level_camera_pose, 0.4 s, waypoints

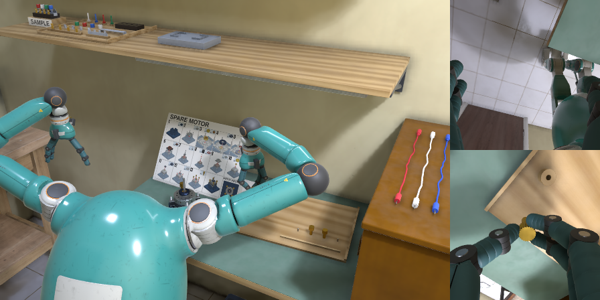R 97 804 1253, 6 100 1, 92 -6 39, 7, tips 0 -13 145, 12 9 146, -12 13 146. L -565 721 1312, 0 100 0, 98 0 -22, 126, tips 0 75 145, 12 -74 147, -12 -74 147. Camera 1815, 0 46 89, 100 0 0
R524701563506600501592494539007t500500500i500500500m500500500 L359680578500600500598500478126t500500500i500500500m500500500

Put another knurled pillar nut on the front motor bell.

R483699563506600503586494551000t500508497i500495498m500492497
